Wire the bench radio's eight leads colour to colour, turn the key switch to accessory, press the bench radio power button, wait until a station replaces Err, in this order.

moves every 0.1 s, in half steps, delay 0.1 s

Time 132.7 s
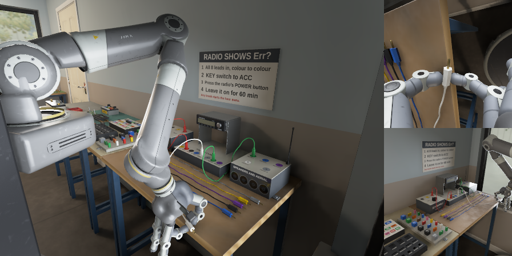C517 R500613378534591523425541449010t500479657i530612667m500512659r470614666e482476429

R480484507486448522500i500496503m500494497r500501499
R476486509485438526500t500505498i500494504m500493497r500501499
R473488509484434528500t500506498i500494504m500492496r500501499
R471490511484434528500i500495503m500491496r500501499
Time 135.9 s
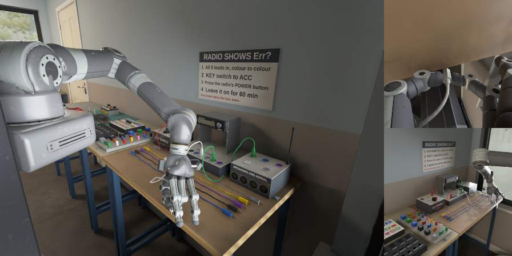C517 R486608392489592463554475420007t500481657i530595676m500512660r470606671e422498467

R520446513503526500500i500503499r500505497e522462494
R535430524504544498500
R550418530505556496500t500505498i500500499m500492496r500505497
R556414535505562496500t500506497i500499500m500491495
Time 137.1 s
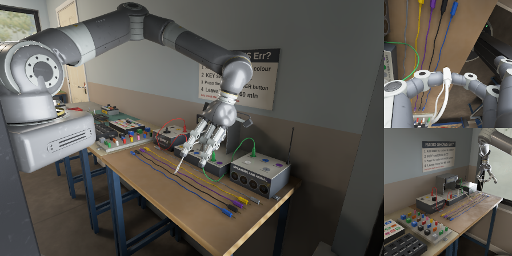C517 R518567414472596499444483419007t500481658i530595676m500512660r470606671e452463448

R574480552506564495500e537492471
R574480552506564495500r500497501e531496476
R574482554506564495500
R574484554506562495500r500497501
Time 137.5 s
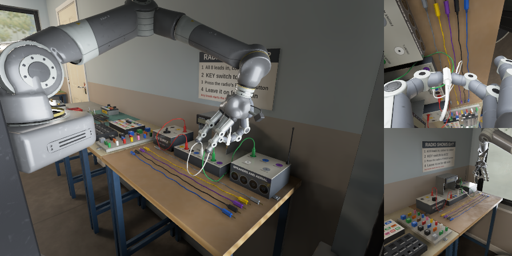C517 R535563426479597515411487455007t500481658i530595676m500512660r470600674e460461441

R574492554506556495500r500497501
R572506550504546495500
R561538542502530497500
R546566532502514497500
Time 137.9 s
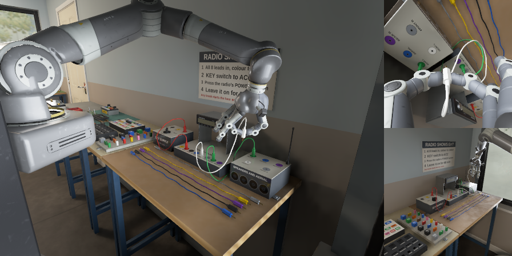C517 R553562440491596525400491498007t500481658i530595676m500512660r470596676e468465438

R525576519
R511574509
R502562504
R502544501e504530508
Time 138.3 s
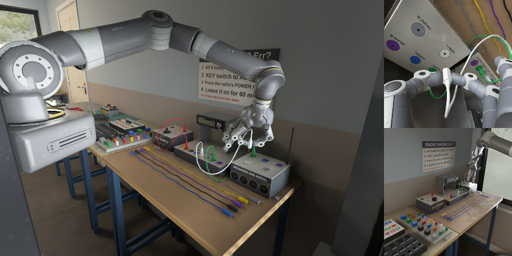C517 R559578443492596526400492502007t500481658i530595676m500512660r470596676e473475438

R500524500t500506498m500490495r500499501e502520507
Rt500504499i500499500m500493497r500498501
Rt500503499i500501499m500494497r500501500
Ri500503499r500502499
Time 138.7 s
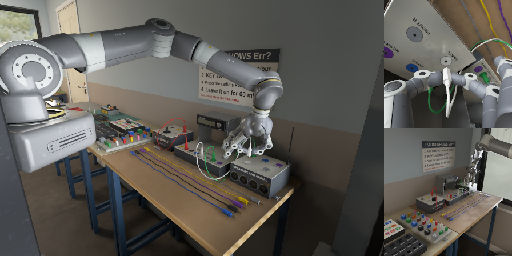C517 R559582443493596526400492501008t500481658i530595677m500512661r470595676e473478439

Ri500504498r500503498
Rm500493496
R499500502497500500500
R499504504484500501500
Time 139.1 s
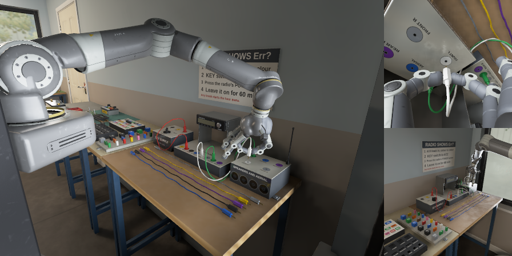C517 R559582443493596525400492502008t500481658i530598675m500512661r470597675e473478439

R500510507473500499500
R498512506478500499500r500501500
R499512502490500500500
R501510498i500501500
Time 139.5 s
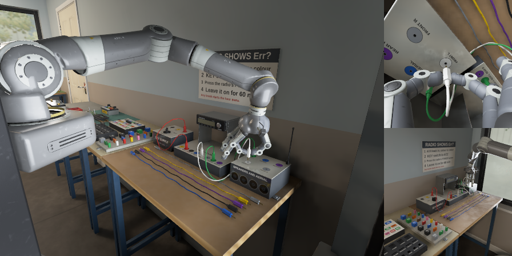C517 R559584444493599511400493503008t500481658i530598675m500512661r470599674e471482443

R500510500
R499510502
R499510502
hold
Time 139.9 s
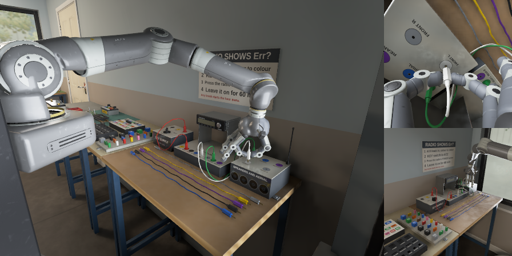C517 R559587444493599511400492503008t500481658i530599674m500512661r470599674e471484443

hold
R498502499i500499500m500492496r500499500
Rt500505498i500497501m500491495r500498501
Ri500497501m500490495r500497501
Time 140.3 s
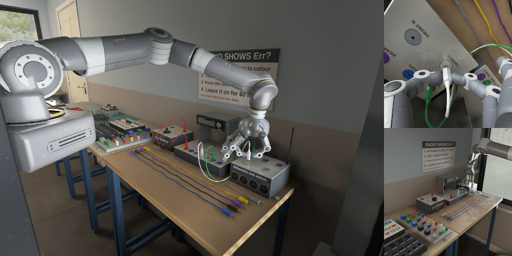C517 R559587444493599511400493503008t500481658i530598675m500512661r470598675e471484443

R500502500t500508497i500499500m500486492r500500501
R500508500t500513493i500503498m500478485r500503498
R500514500t500520489i500503499m500469477r500502499
R500520500t500519489i500501500r500499500
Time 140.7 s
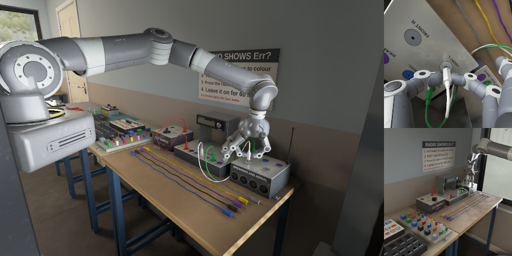C517 R559588444493599511400493503006t500482657i530599674m500512659r470599674e471484443

R497522500i500498501r500498501
R497522500i500496502r500497501
R497526500r500497501
R498530499
